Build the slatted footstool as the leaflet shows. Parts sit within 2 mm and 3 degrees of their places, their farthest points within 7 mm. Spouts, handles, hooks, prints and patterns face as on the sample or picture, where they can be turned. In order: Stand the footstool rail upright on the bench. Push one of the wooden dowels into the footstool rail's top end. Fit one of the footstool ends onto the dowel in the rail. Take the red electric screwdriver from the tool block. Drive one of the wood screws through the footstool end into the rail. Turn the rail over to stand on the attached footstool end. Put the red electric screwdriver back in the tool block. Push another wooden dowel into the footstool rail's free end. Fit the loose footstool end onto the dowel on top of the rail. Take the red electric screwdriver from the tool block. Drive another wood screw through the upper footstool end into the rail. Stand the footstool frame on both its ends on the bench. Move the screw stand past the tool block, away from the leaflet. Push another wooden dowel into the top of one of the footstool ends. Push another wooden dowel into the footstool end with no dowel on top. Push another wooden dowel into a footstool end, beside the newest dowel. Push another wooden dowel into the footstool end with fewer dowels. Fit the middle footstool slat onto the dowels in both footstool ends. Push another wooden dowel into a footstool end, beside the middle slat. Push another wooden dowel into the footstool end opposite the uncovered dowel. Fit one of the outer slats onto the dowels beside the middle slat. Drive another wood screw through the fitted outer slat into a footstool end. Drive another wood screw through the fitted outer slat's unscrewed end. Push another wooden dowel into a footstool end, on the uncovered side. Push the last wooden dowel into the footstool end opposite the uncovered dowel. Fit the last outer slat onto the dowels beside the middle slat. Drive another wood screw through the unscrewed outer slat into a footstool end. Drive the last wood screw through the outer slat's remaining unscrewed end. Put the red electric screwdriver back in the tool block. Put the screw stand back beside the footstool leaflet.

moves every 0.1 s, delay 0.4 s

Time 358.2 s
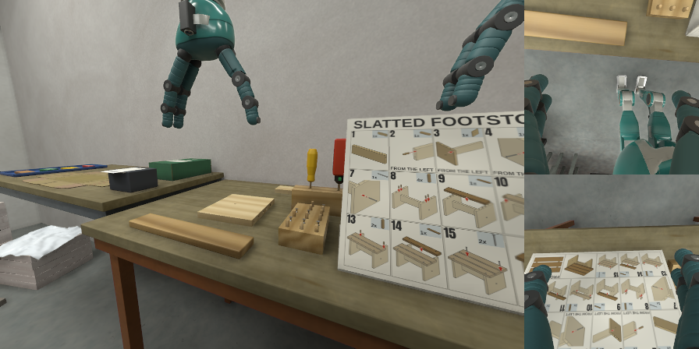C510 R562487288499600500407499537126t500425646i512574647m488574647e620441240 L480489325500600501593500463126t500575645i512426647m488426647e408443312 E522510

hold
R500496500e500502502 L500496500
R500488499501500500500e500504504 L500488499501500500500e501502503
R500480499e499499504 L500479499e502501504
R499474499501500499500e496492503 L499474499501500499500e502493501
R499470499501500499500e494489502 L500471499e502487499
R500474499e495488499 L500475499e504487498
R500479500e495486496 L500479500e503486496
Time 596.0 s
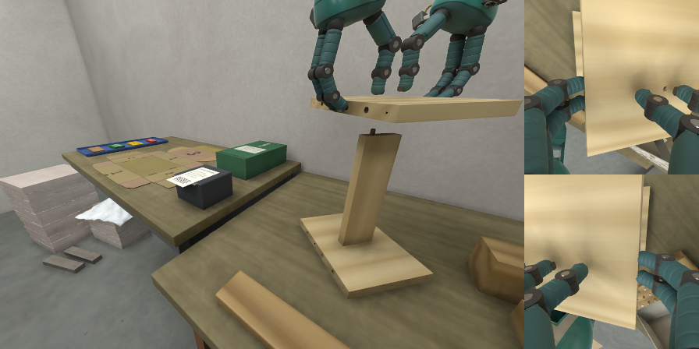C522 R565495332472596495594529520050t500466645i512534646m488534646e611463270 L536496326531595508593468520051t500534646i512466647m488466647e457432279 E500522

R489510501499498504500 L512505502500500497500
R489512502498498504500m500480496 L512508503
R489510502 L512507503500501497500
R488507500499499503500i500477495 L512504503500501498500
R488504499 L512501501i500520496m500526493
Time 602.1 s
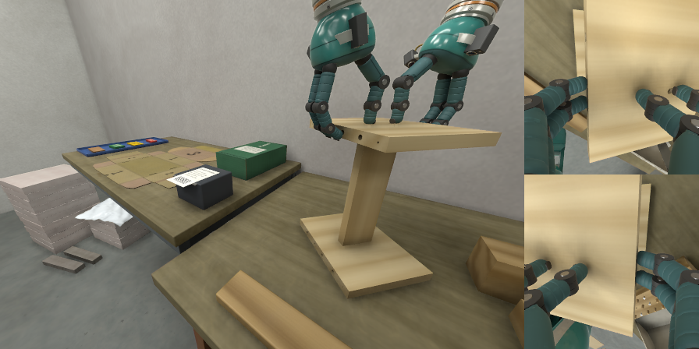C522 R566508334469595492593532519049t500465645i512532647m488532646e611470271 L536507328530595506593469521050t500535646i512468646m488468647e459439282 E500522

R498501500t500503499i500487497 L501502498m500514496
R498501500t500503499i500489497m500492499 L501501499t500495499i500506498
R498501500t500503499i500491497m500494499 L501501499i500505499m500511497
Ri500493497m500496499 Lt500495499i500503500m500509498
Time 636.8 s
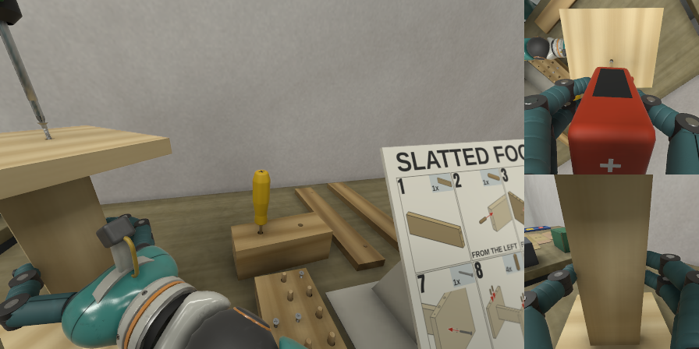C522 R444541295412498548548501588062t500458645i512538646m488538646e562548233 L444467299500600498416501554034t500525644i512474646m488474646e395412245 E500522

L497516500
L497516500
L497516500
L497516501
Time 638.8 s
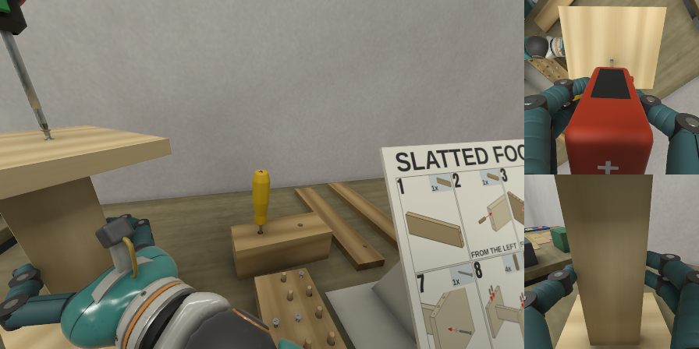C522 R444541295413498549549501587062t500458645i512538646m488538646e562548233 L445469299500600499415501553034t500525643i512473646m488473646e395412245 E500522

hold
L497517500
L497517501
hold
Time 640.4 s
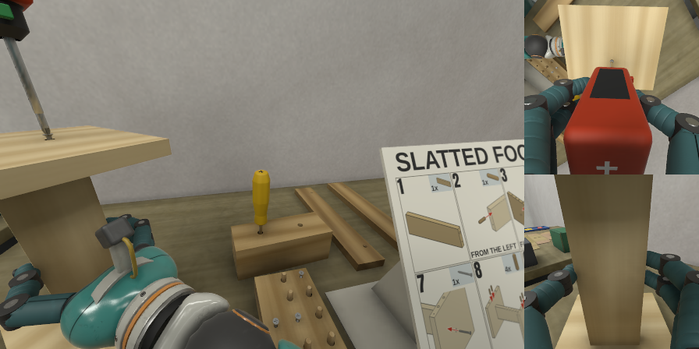C522 R444541295413498549549501587062t500458645i512538646m488538646e562548233 L445470299500600499415501553034t500525643i512473646m488473646e395412246 E500522

hold
hold
hold
hold
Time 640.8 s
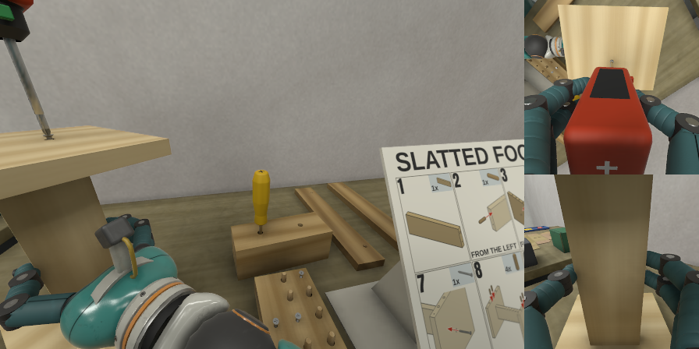C522 R444541295413498549549501587062t500458645i512538646m488538646e562548233 L445470299500600499415501553034t500525643i512473646m488473646e395413246 E500522

hold
L497518501
hold
hold
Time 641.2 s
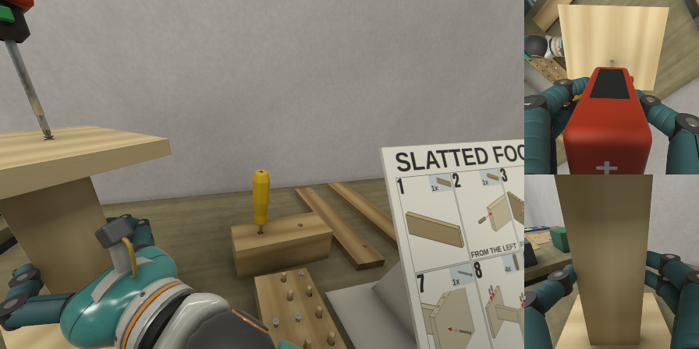C522 R444541295413498549549501587062t500458645i512538646m488538646e562548233 L445470299500600499415501553034t500525643i512473646m488473646e395413246 E500522

hold
hold
hold
hold
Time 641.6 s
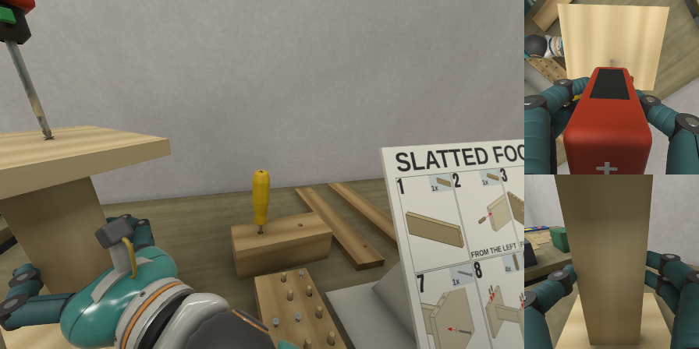C522 R444541295413498549549501587062t500458645i512538646m488538646e562549233 L445471300500600499415501553034t500524643i512473646m488473646e395413246 E500522

hold
hold
hold
L497517500
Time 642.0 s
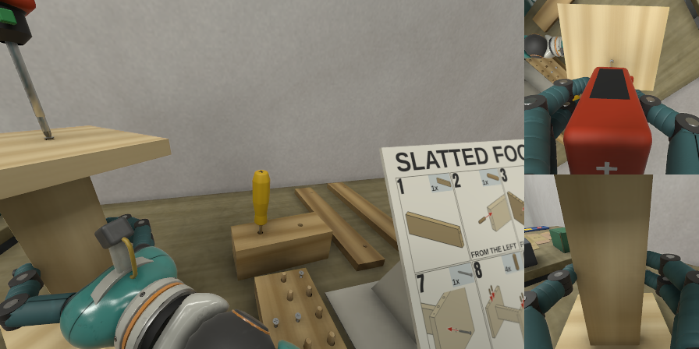C522 R444541295413498549549501587062t500458645i512538646m488538646e562549233 L445471300500600499415501553034t500524643i512473646m488473646e395413246 E500522

hold
hold
L496517500
hold
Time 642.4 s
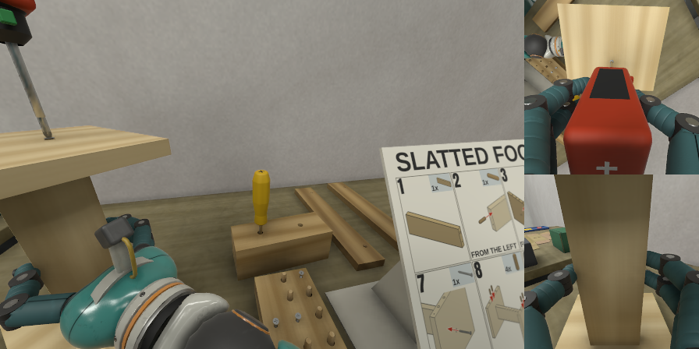C522 R444541295413498549549501587062t500458645i512538646m488538646e562549233 L445471300500600499415501553034t500525643i512473646m488473646e395413246 E500522

L497517500
hold
hold
hold
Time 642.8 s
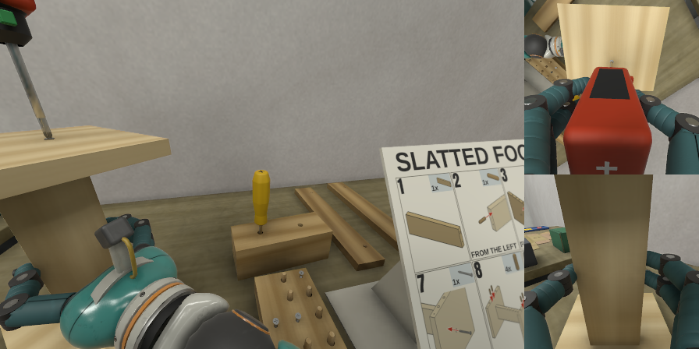C522 R444541295413498549549501587062t500458645i512538646m488538646e562549233 L445471300500600499415501553034t500524643i512473646m488473646e394413246 E500522

L497517500
L497518500
hold
hold
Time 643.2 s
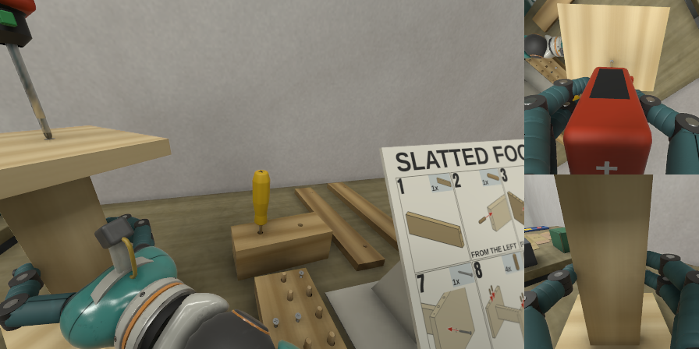C522 R444541295413498549549501587062t500458645i512538646m488538646e562549233 L445471300500600499415501553034t500524643i512473646m488473646e394413246 E500522

hold
hold
hold
hold
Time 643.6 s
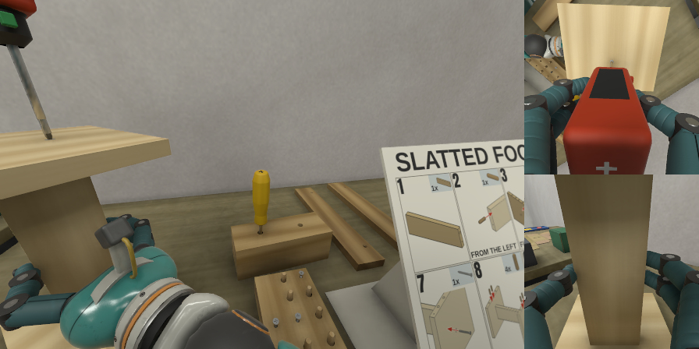C522 R444541295413498549549501587063t500458645i512538646m488538646e562549233 L445471300500600499415501553034t500524643i512473646m488473646e394413246 E500522

hold
hold
hold
hold
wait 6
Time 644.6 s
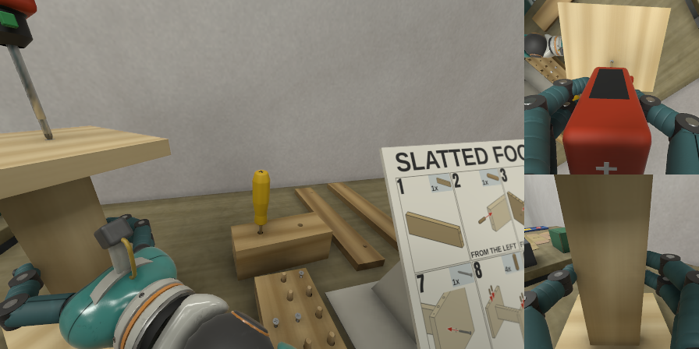C522 R444541295413498550550501587063t500458645i512538646m488538646e561549232 L445471300500600499415501552034t500524643i512473646m488473646e394413246 E500522

hold
hold
hold
hold
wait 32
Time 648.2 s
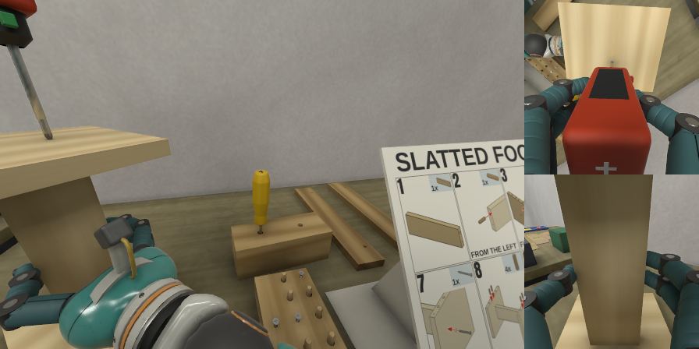C522 R444541295413498550550501587063t500458645i512538646m488538646e561549232 L445471300500600499415501552034t500524643i512473646m488473646e394413246 E500522

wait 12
L497518500
hold
hold
hold
hold
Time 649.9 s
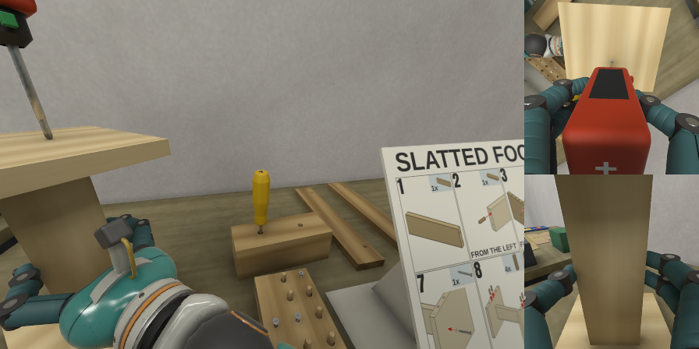C522 R444541295413498550550501587063t500458645i512538646m488538646e561549232 L445471300500600499415501552034t500524643i512472646m488473646e394413246 E500522

hold
hold
hold
L496517500
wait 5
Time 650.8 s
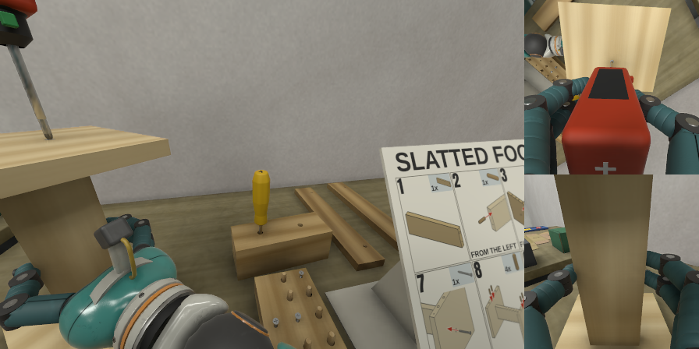C522 R444541295413498550550501587063t500458645i512538646m488538646e561549232 L445471300500600499415501552034t500524643i512472646m488473646e394413246 E500522

hold
hold
hold
L497518500
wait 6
L497515500
L497511500
L497507501
L498502501
L499496500
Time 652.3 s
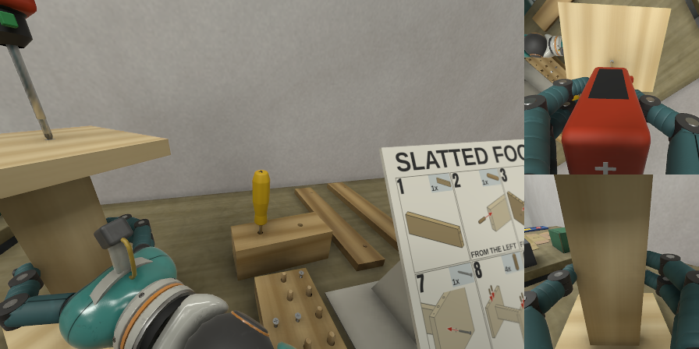C522 R444541295413498550550501587063t500458645i512538646m488538646e561549232 L445471299501600499415501552034t500524643i512472646m488473646e394413246 E500522

L500489500
L500485500
L501487500
L501493500
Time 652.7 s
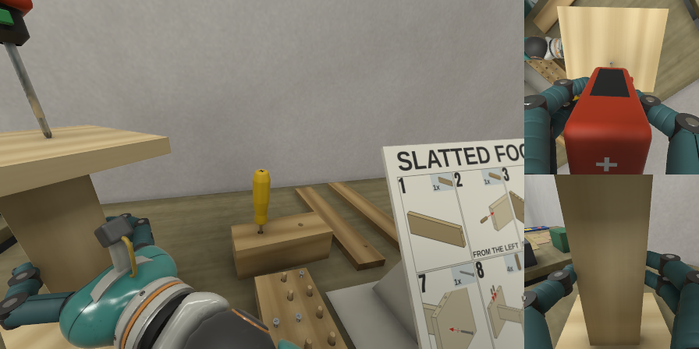C522 R444541295413498549549501587062t500458645i512538646m488538646e562548233 L444471299500600497415501553034t500524643i512473646m488473646e395413246 E500522

hold
hold
hold
hold
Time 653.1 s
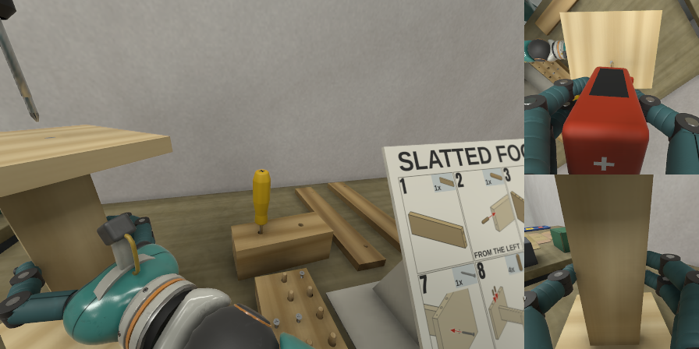C522 R444541295412498548548500588062t500458645i512538646m488538646e563548234 L444466299499600498416501554035t500524643i512473646m488472646e395412245 E500522

L500501501
L500503501
hold
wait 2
L500488500
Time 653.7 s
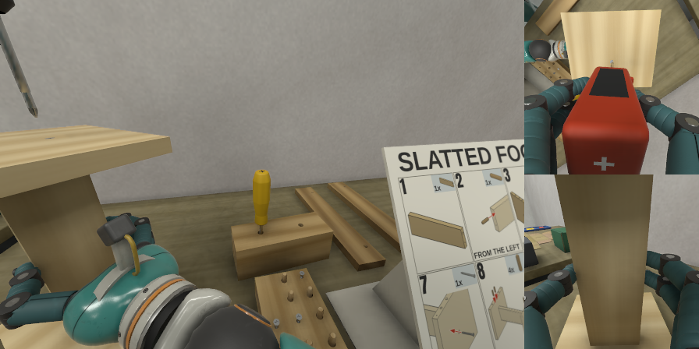C522 R444541295412498548548500588062t500458645i512538646m488538646e563548234 L444465299499600498416501554035t500524643i512473646m488472646e396411245 E500522

L498476498
L486475488
L471483477
L461495470
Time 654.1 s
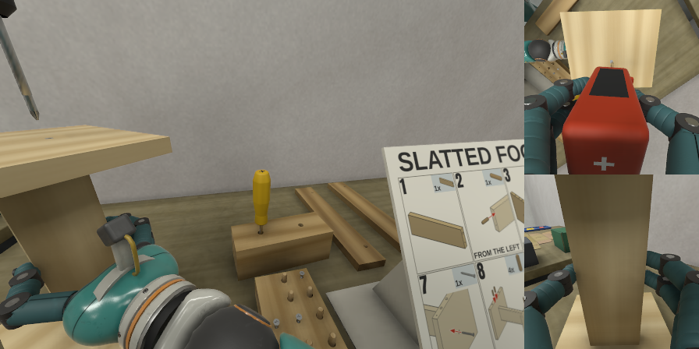C522 R444541295412498548548500588062t500458645i512538646m488538646e563548234 L444465299499600497416501554035t500524643i512473646m488472646e396412245 E500522

L457503467
L457507467
L458508467
R500498499 L458509466e469538471
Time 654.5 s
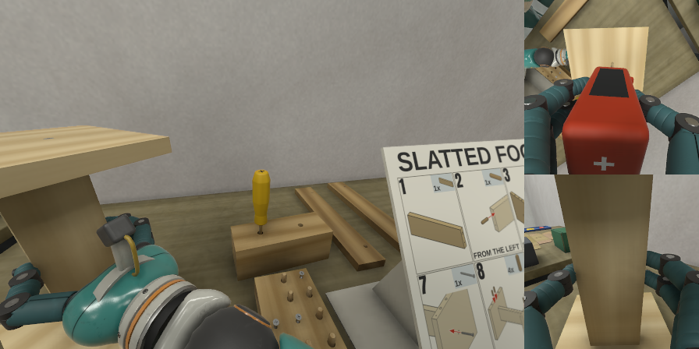C522 R444541295412498548548501588062t500458645i512538646m488538646e563548234 L438457294499600498416501554035t500524643i512473646m488472646e391412239 E500522

R500496500 L460510469e474539474
R500495500 L473508479t500457474m500540482
L488504490
R501495500 L495501495
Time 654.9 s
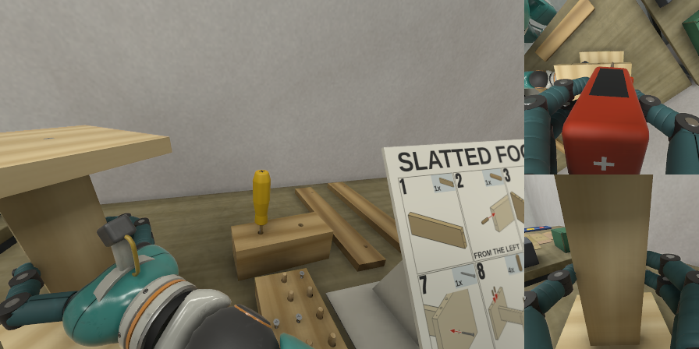C522 R444541295412498548548501588062t500458645i512538646m488538646e563548234 L417460278500600498416501554035t500524643i512473646m488472646e376423226 E500522

R500496499 L495502496
R500496499 L494502495
R499496499 L494502495
L495503496
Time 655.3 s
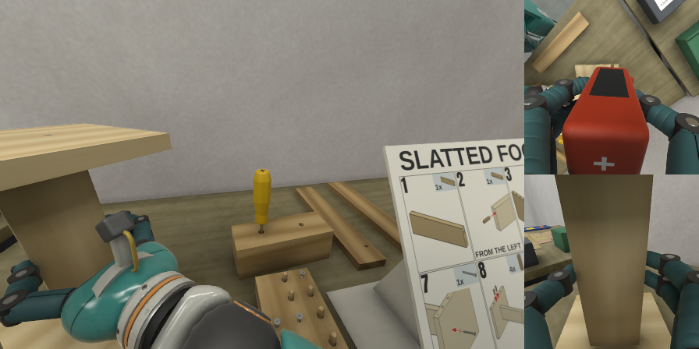C522 R444540295412498548548501588062t500458645i512538646m488538646e563548234 L407463270500600498416501554035t500524643i512473646m488472646e368435217 E500522

R500495499 L495504496
L495503496
R500496500 L495502495
L494502494
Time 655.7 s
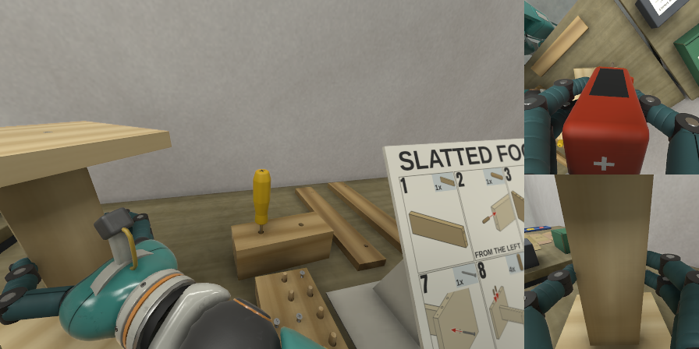C522 R444539295412498548548501588062t500458645i512538646m488538646e563547235 L404464268499600498416501554035t500524643i512473646m488472646e367438215 E500522

R501498500 L494502494e499503492
R501497499 L493502494e499505493
R500495499 L483508487e497511479
R500495499 L469518476e499511457
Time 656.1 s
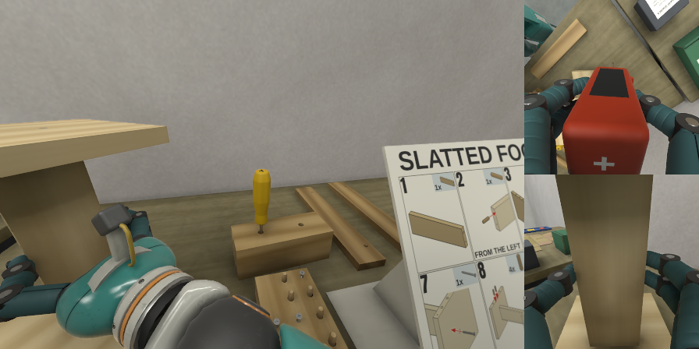C522 R444538295412498548548501588062t500458645i512538646m488538646e563547235 L402466266499600497416501554035t500524643i512473646m488472646e366440213 E500522

R499491500498500501500 L459520468e503508441
R498492499495500503500 L453522462e509504430
R496490498493500505500 L452521461501500501500e516498431
R495491497490500506500 L459520467e519496447
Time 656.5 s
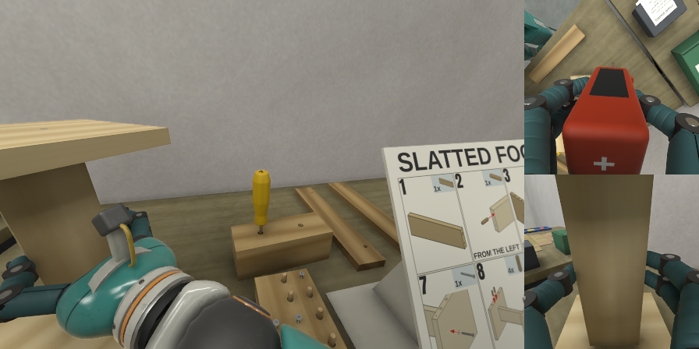C522 R444538294412498548548501588062t500458645i512538646m488538646e563547235 L397469262499600497416501554035t500524643i512473646m488472646e365444208 E500522

R495492499487500507500 L467517474e516499463
R495491499486500508500 L475512481
R494491498486500508500e491501496 L485506488
R493493497485500508500e490501495 L495502495
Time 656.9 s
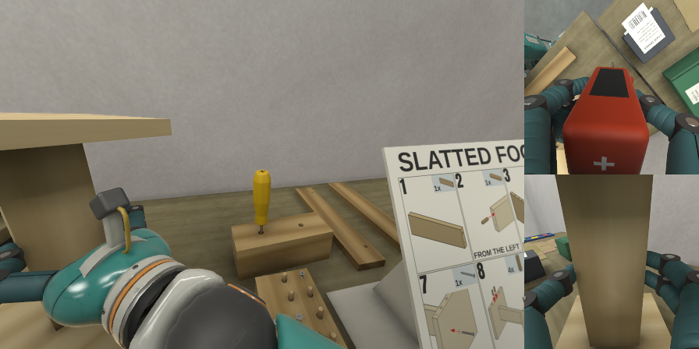C522 R442535294412498548547510587062t500458645i512538646m488538646e562547236 L378478248499600498416500554035t500524643i512473646m488472646e368446183 E500522

R494494498485501509500e489502493
R495496499486501508500e489502492
R494497498486500508500t500550479i500455484m500456485
R494498498486500508500
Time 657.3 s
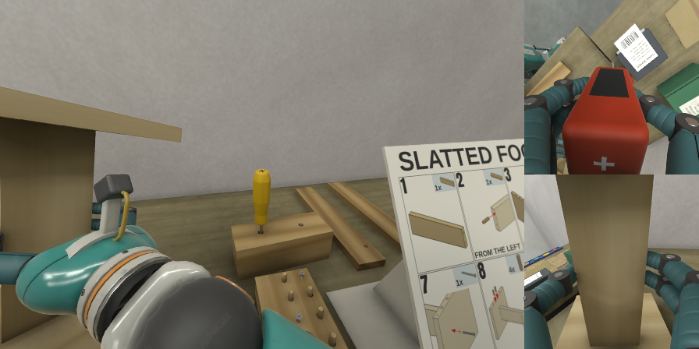C522 R440532294412498548545534583062t500459645i512538646m488538646e559548234 L369483240499600498416501554035t500524643i512473646m488472646e373446171 E500522

R493500497486500508500
R494502497486500508500
R494502498485500508500
R494504499485501508500
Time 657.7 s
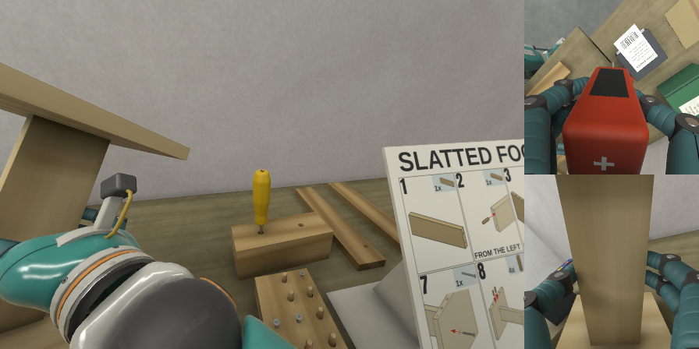C522 R437531293413498549539556572062t500459645i512539646m488538646e554549231 L369483241499600498416500554035t500524643i512473646m488472646e373446171 E500522

R494505498486501508500
R494507497486500508500
R495508497486500508500
R496510498486500508500
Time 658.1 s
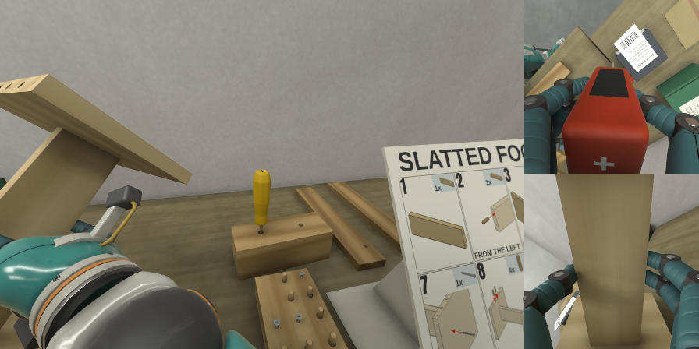C522 R435532293413499549533573560062t500459645i512539646m488539646e550549227 L369483241499600497416500554035t500524643i512473646m488472646e373446171 E500522

R498511499486500508500e498500497
R499512500485501508500e500501498
R500513499486501508500e500501498
R500514499486500508500e500501497
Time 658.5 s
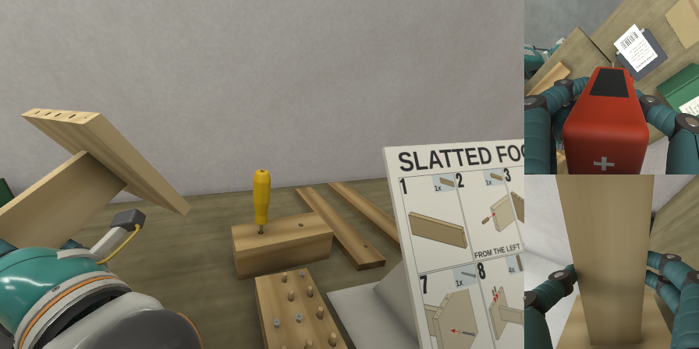C522 R432537292413499550522589540062t500459645i512539646m488539646e545550222 L369483241499600497416500554035t500524643i512473646m488472646e373446171 E500522

R501513500487500508500 L500498499
R501513500488500507500
R501512499490500505500
R500507499493500504500
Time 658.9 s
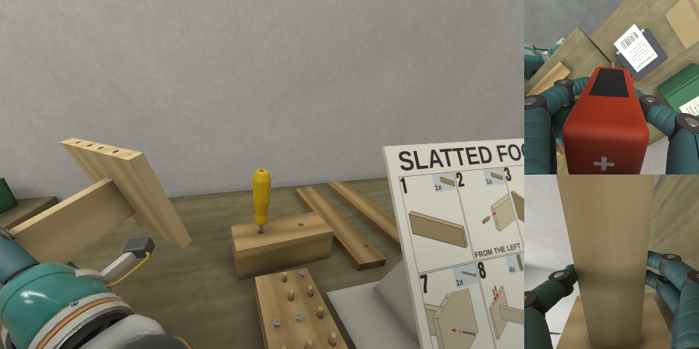C522 R431542292414500551512597522062t500459645i512539646m488539647e545550221 L369483241499600497416500554035t500524643i512473646m488472646e373446171 E500522

R500503500496500502500
hold
hold
R500498499
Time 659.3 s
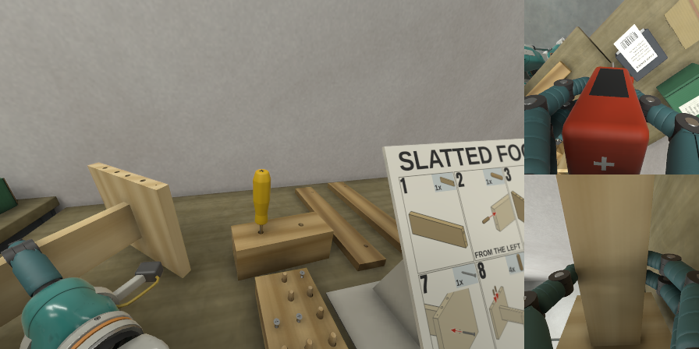C522 R432549292414500551502600502062t500459645i512539646m488539647e545550220 L369483241499600497416500554035t500524643i512473646m488472646e373446171 E500522

R500498499500500501500
hold
hold
L501497499
